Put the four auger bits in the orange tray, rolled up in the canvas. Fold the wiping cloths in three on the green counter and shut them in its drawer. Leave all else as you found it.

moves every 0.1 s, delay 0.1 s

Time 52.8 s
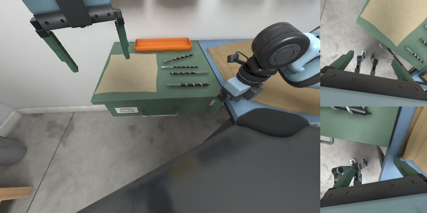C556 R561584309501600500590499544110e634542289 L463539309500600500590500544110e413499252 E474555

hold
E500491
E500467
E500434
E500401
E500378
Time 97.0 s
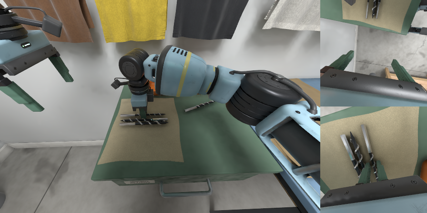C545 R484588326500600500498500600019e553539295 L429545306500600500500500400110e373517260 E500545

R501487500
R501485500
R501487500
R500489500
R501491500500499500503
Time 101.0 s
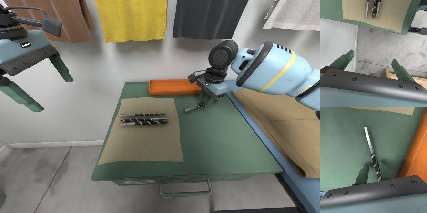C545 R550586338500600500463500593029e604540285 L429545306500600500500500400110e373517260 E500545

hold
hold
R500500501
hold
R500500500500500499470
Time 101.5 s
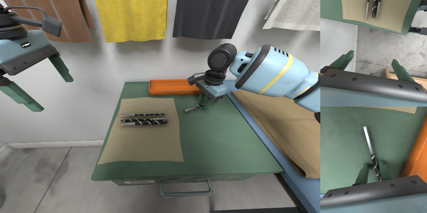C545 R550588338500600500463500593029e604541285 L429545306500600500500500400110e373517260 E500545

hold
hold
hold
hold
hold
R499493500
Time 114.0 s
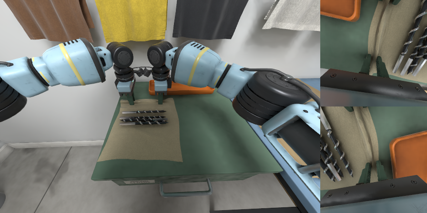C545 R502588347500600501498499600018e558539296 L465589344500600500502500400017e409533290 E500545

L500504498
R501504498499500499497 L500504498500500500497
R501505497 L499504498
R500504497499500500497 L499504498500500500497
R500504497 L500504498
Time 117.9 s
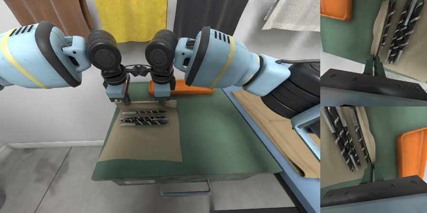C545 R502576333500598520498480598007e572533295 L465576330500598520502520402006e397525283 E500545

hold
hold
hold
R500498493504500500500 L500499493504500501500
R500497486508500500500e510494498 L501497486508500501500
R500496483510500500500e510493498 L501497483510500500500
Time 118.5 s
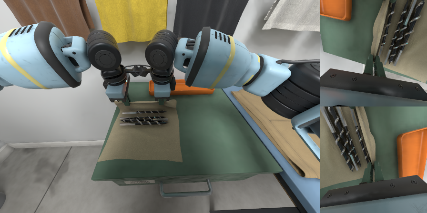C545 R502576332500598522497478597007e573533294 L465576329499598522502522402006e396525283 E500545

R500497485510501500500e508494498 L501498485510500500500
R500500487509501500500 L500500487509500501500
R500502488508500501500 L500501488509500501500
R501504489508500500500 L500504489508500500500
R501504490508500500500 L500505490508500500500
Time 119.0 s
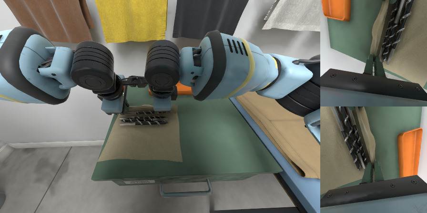C545 R502575324499592539498461592007e577531294 L465576321498592539502539408006e392524280 E500545

R500505490509500500500 L500506490508500500500
R500505491508500500500 L500505490508500500500e497499498
R500505491508500500500 L500505491508500500500
R501505491507500500500 L500504492507500500500
R501505491507500500500 L499506492507500501500
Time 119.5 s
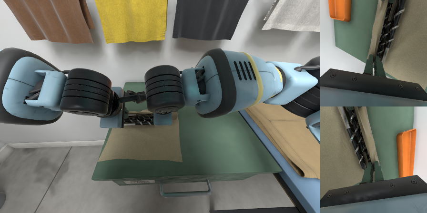C545 R502579319500584554498446584007e578531294 L466579316499584554502554416006e390525279 E500545

R500505492507500501500 L499505492507500501500
R500505493507500501500 L500505492507500500500
R501505494506500500500 L500505493506500500500
R500503496504500500500 L500503495504500500500
R500501498 L500501498
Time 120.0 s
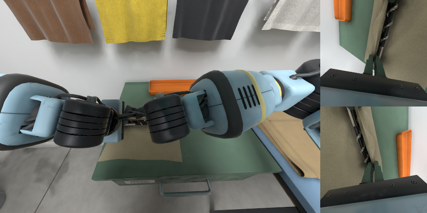C545 R502581315499577564498436577007e577533294 L466581312498577564501564423006e390527280 E500545

hold
hold
hold
hold
R501500499 L500501498
R501500497 L500501496
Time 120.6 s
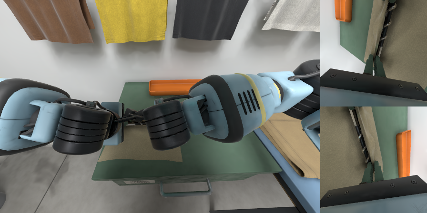C545 R502581314499577564498436577007e577533294 L466582311498577564501564423006e391527280 E500545

R501501495 L500501495
R501501495 L500501496
R501501497500500499500 L499501497
R500500499 L499500499
hold
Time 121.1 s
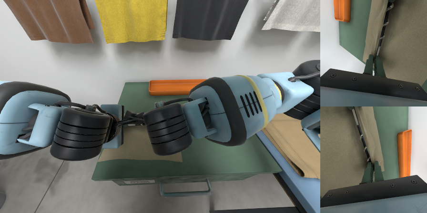C545 R502582313499577564498436577007e576533294 L466582309498577564501564423006e391527280 E500545

hold
hold
R500498502500500500503 L500498502500499499504
R500497504500500500513 L499496503500499499514
R500496504 L499496504
R500497504500500501510 L500497503500500500510
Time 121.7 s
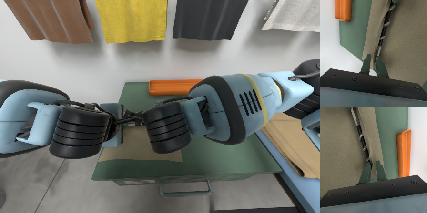C545 R502581313499577564498436577020e577532294 L465581310498577564502564423020e390527280 E500545

R500498503 L501498502
R500499502 L501498502
L500499501
hold
hold
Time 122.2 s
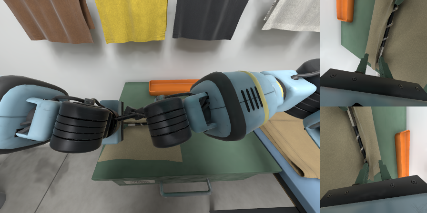C545 R502580315498577564499436577030e577532294 L465580311498577564502564423030e390527280 E500545

hold
R500500499493500500500e501495499 L500500500494500500500
R499499499487500499503e502494499 L500500500487500500503e498493497
R499499500484500499500 L500499500484500500500
R500499499484500499500 L500498500484501500500
R500500499484500499500 L500500500484501500500
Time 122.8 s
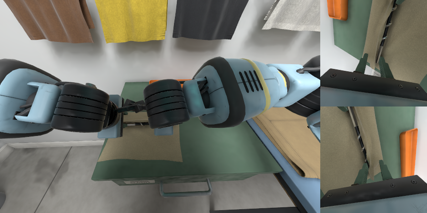C545 R502579314499587549498451587033e578531294 L465580311498587549502549413033e390524279 E500545

R500500500485500500500 L500500501485500499500
R500501500485500500500 L501500500485500499500
R500501500484500499503 L500501500484500500503
R499501501484499499500 L500502501484500500500
R500502501484499500500 L500502501485500500500
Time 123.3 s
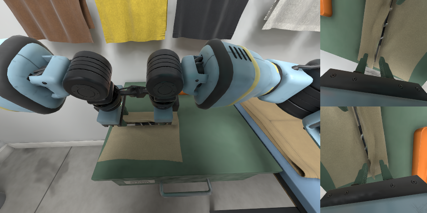C545 R502579314500597525498475597036e577533294 L465580311500597525502525403036e391525280 E500545

R500503501485500500500 L500502501485500500500
R500503501486500499500 L500503501486500500500e507502505
R500502500491500499500 L500502501491501499500
hold
hold
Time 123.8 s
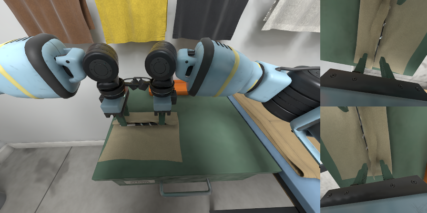C545 R502581315500600500498500600036e574536295 L466582312501600500502500400036e394527282 E500545

hold
R500503501 L500503500500499501500
R501506502 L500506500
R501506502 L500507500
R500504501 L500505500500500501500
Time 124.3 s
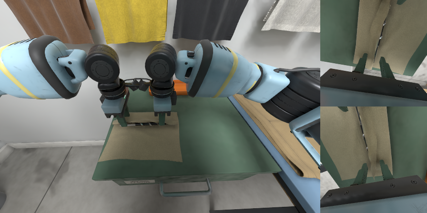C545 R502583315500600500498500600036e574537295 L466583312500600500502500400036e394528282 E500545

R500502499 L499503499
R500501497 L500501497
R500501495 L500500495
R500500493 L500500494
R501500492 L500500492
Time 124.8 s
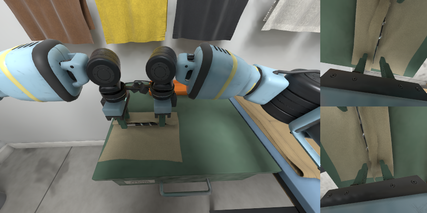C545 R502584314500600500498500600036e575538295 L465584310499600500502500400036e394528282 E500545

R501500491 L500500491
R500500491500500501500 L500500491
R500500492 L500500492
R500501493 L500501493
R500502494 L500501494
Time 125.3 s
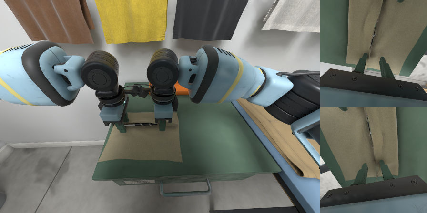C545 R502584309500600500498500600036e576538295 L465584306499600500502500400036e393529282 E500545

R500502494 L500502494
R500502494 L501503494
R500502494 L501503494
R501502494 L500501493
R501501492 L500500492e497495498
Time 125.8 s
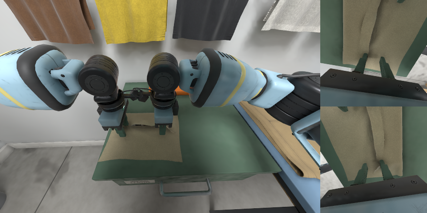C545 R502585306499600500498500600036e577539295 L466585303499600500502500400036e392529281 E500545

R501500491e502496500 L500500491
R500499490e501495500 L500499490
R500498488 L500497489
R500498487 L500497487
R501496487 L500497486
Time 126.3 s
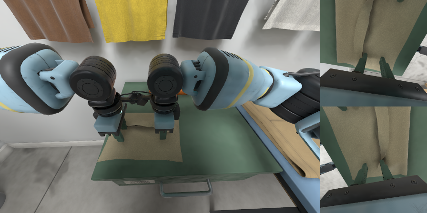C545 R503583300499600500498500600036e578537294 L466584297499600500502500400036e391526280 E500545

R501496486 L500496485
R501496486 L501496486
R500497490 L501497491
hold
hold
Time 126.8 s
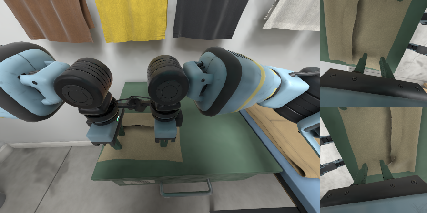C545 R503582294499600500498500600036e578536294 L466582291499600500503500400036e390525279 E500545

hold
R501502490501500499497 L499503491500500500497
R502505481501500499496 L499505483500500499496
R501506481 L499506483
R501506486 L499505487
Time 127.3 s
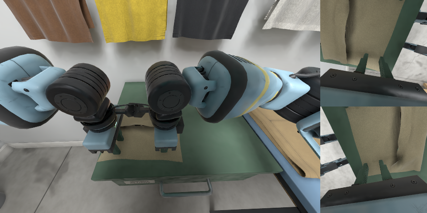C545 R503583288500600501498499600032e578537294 L466583286500600500502500400032e389526279 E500545

R501506490 L500506491500500500500
R501505494 L500506494
R500505496 L500505496
R500505497 L500505498
R500505497 L500505498
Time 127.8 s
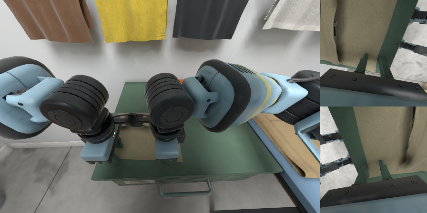C545 R503586285500600501498499600032e578538294 L466586282500600500503500400032e389528279 E500545

R500505498 L500504499
L500503499
hold
L500500500
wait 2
R500501500 L500501500
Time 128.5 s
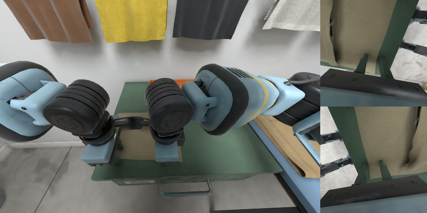C545 R503587284500600500498500600032e578539294 L466588282500600500502500400032e389528279 E500545

R500502500 L500502500
R500503500 L500503500
R500503501 L500503500
R500503500 L500503500
R500503500 L500503500
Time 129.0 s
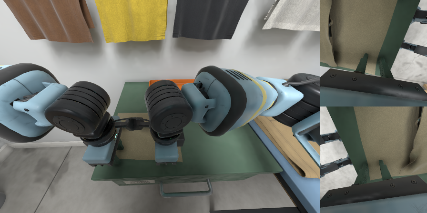C545 R503589284501600500498500600032e578540294 L466589282500600500502500400032e389529279 E500545

hold
hold
hold
R500503501500500500496 L500503500499500500496
hold
R500503502500500500495 L500503501499500500495
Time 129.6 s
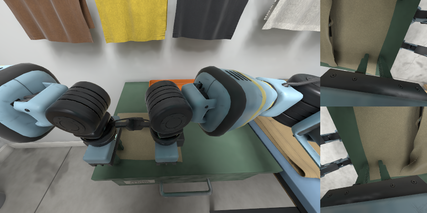C545 R503589284500600500498500600028e578540295 L466589282500600501503501400028e389529279 E500545

L500503501
R500503502500500500496 L500503501500500500496
R500503502 L500503502
R500503502501500500496 L500503502499500500496
R500503502
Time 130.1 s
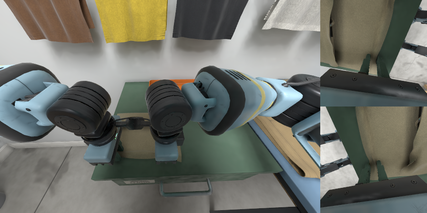C545 R503589285500600500498500600016e578540295 L466589283500600501503501400016e389529279 E500545

R500503502500500500496 L500503501499500500496
R500503503 L500503502
R500503503500500500497 L500503502500500499497
hold
R500504502500500499497 L500504502500500500497
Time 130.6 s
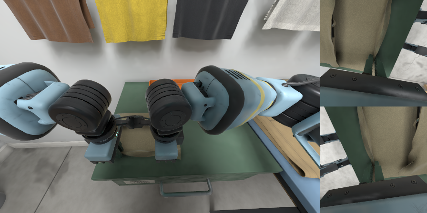C545 R503589286500600500497500600008e578540294 L466589284500600501503501400008e389529279 E500545

L500503502
R501503502500500500500 L500503502
hold
L499503502
R500504501 L499503502499500500490
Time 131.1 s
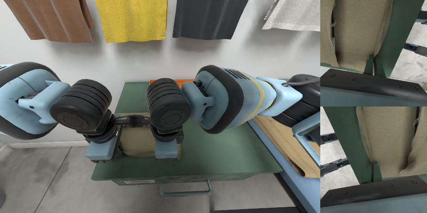C545 R503589286500600500498500600002e578540294 L466589284500600501503501400006e389529279 E500545

hold
hold
R500503501 L500504501500500500500
hold
hold
R500500502 L500500501
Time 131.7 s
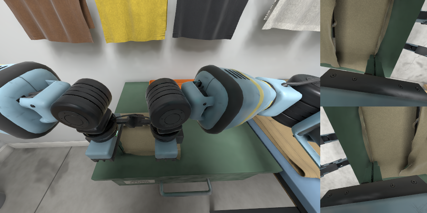C545 R503589286500600500498500600002e578540295 L466589285500600500503500400002e389530279 E500545

R500497502 L500497501
R499492502 L500493502
R499488502 L501488502
R500485504 L500485504500501500500
R500483507 L500482506
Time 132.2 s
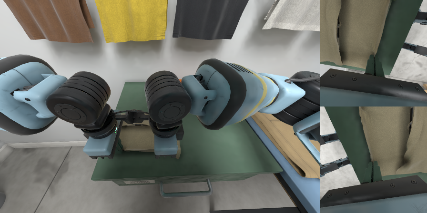C545 R503585287500600500498500600002e578539294 L466585285500600500502500400002e389528279 E500545

R500480509 L500480509
R500479511 L500479511
R500479513 L499480513
R499481515 L500480516
R499482519e498484498 L500481519e505490500
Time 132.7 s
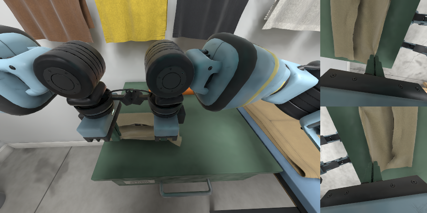C545 R503573294500600500498500600002e577532294 L466573292500600500502500400002e390523279 E500545

R500484520500500499500e498477497 L500483520e504490500
R500490513e500481497 L500490513
L500497505
R500500501
hold
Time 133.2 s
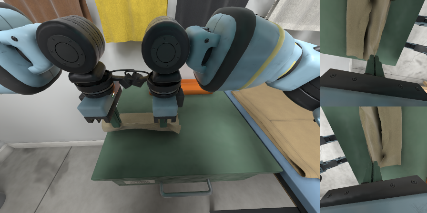C545 R503568300501600500498500600002e577526293 L466568298500600500502500400002e391520279 E500545

hold
R500500500
R500499502 L500499502
R499495512 L499495512
R499490523500500501500 L499491522
R499491527 L499491526500499501500
R499495526499500500500 L500494526
